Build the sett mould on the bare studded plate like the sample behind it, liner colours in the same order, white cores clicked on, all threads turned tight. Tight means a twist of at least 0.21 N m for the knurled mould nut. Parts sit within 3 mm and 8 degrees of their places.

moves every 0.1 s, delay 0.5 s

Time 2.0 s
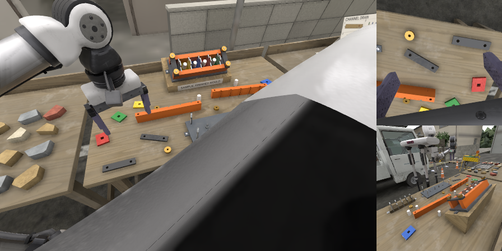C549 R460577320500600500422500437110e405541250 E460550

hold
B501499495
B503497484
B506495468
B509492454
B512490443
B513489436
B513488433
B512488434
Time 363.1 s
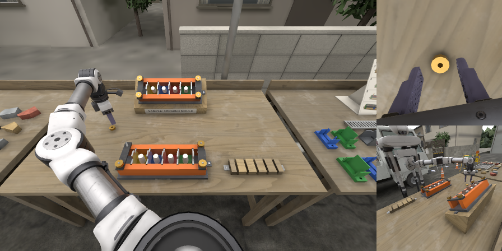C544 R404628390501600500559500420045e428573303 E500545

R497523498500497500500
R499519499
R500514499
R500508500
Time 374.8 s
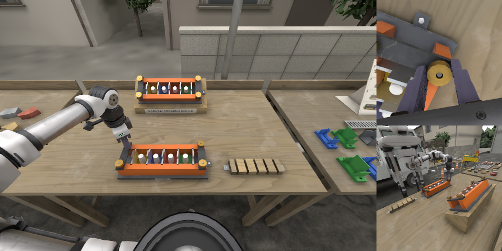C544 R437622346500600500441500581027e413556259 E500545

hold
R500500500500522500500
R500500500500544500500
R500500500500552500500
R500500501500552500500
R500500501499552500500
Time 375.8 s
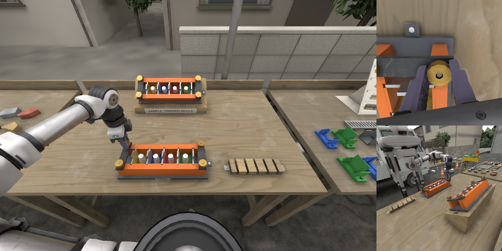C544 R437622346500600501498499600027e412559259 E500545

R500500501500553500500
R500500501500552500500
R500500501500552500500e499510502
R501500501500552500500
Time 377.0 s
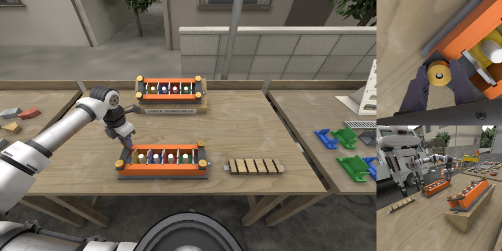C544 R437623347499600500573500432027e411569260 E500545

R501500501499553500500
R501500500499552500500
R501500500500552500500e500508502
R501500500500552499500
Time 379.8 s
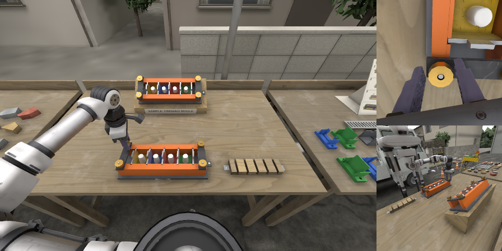C544 R437623347500600500544501410038e411570260 E500545

R499500500500448501500
R499500500500448501500
R500500500501448500500
R500500499501448500500
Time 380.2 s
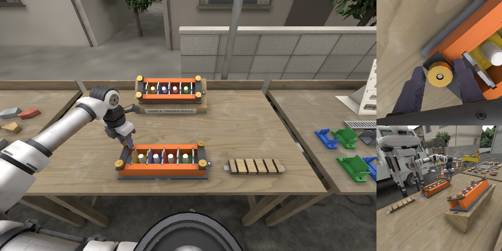C544 R437623347500600500595500468038e411568260 E500545

R500499499500448500500
R500500500500448500500
R500500500500448500500
R500500499500448500500
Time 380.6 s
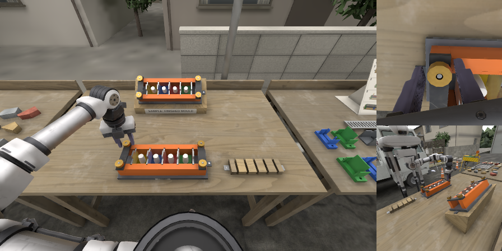C544 R437623347500600500590500543038e411565259 E500545

R500500499500448500500e501493498
R500500499500448501500
R500500500500451501485
R501500500500468500500
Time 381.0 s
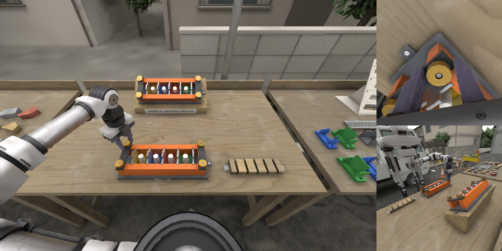C544 R437623347500600500533500594038e412561259 E500545

R500500500500487500500
R500500500500496500500
hold
hold
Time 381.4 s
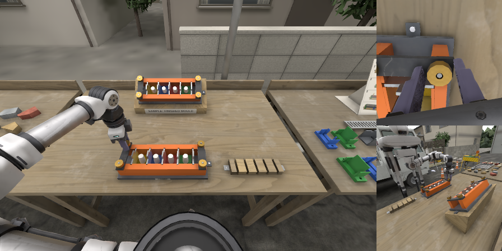C544 R437623346499600500458500591038e413557259 E500545

R500500500500501500495
hold
hold
R500500500500522500500
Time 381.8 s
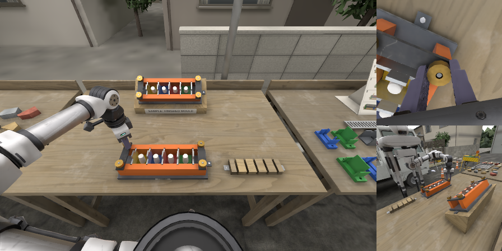C544 R437623346499600500439500579027e413556259 E500545

R500500500500544500500
R500500500500552499500e497513499
R500500501500552499500
R500500501500552500500
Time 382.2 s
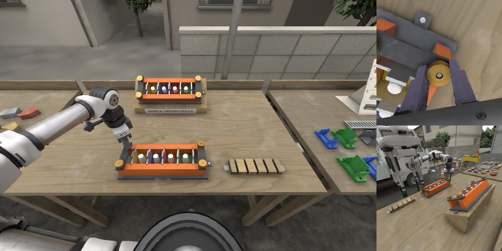C544 R437623346499600500440500580027e413556259 E500545

R500500501500552500500
R500500501499552500500
R500500501499552500500e499509503
R500500501500553500500
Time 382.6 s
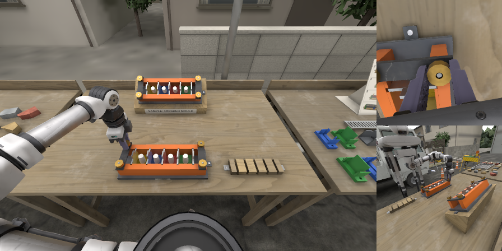C544 R437623346500600500507500600027e412560259 E500545

R500500501500553500500
R500500501500552500500
R500500502500552500500
R501500502500553500500
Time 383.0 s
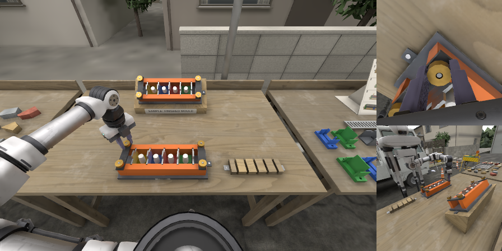C544 R437623347500600500575500566027e411564259 E500545

R501500501500553500500e499509501
R501500501500552500500
R501500501499552499500
R501500501499553500500
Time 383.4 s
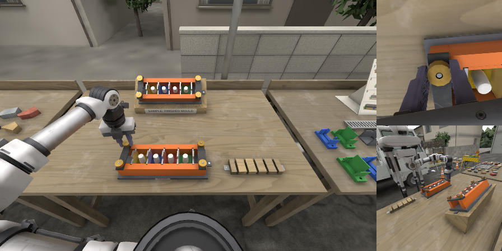C544 R437623347499600500600501494027e411567259 E500545

R501500501500553500500
R501500501500552499500
R501500501500552499500
R501500501500553500500e500507502
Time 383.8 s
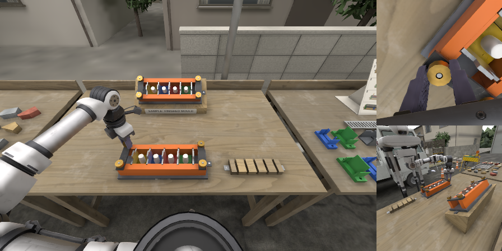C544 R437623347499600500566500425027e411570260 E500545

R501500501499553500500
R501500500499552500500
R501500500500552500500
R501500500499553500500
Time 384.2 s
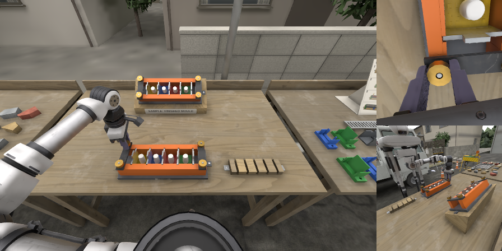C544 R437623346499600500494500400027e410572260 E500545

R501500500499553500500
R501500500499553500500
R501500500500549500511e500506501
R501500500500531500500
